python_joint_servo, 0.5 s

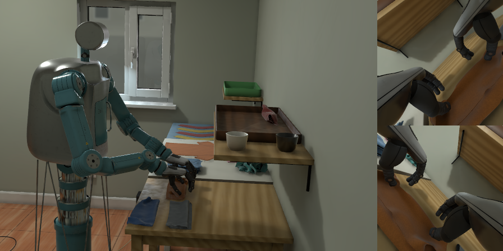R joints 23 20 -51 94 -21 -46 57, 512 -72 24, 36 7 -93, 91 19 37, 31, tips 15 25 124, 21 70 125, 4 70 125. L joints 29 24 -61 93 -21 -48 67, 513 71 24, 37 -7 -93, -91 20 -37, 30, tips 15 -25 124, 21 -70 125, 4 -70 125. Torso joints 325. Base. Camera 626 -1968 710, -5 98 -21, 100 6 4
right.servo_j([0.394, 0.351, -0.898, 1.637, -0.362, -0.807, 0.994])
right.gripper.move(0.031)
right.move_thumb(0.015, 0.025, 0.124)
right.move_index(0.021, 0.070, 0.125)
right.move_middle(0.004, 0.070, 0.125)
left.servo_j([0.506, 0.416, -1.066, 1.629, -0.367, -0.846, 1.165])
left.gripper.move(0.030)
left.move_thumb(0.015, -0.025, 0.124)
left.move_index(0.021, -0.070, 0.125)
left.move_middle(0.004, -0.070, 0.125)
torso.move(0.325)
base.move(0.000, 0.000, 0.000)

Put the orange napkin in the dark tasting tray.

right.servo_j([0.320, 0.369, -0.896, 1.719, -0.415, -0.838, 1.006])
right.gripper.move(0.033)
right.move_thumb(0.016, 0.024, 0.124)
right.move_index(0.021, 0.071, 0.125)
right.move_middle(0.005, 0.071, 0.125)
left.servo_j([0.439, 0.442, -1.065, 1.714, -0.417, -0.884, 1.175])
left.gripper.move(0.033)
left.move_thumb(0.015, -0.021, 0.125)
left.move_middle(0.004, -0.071, 0.125)
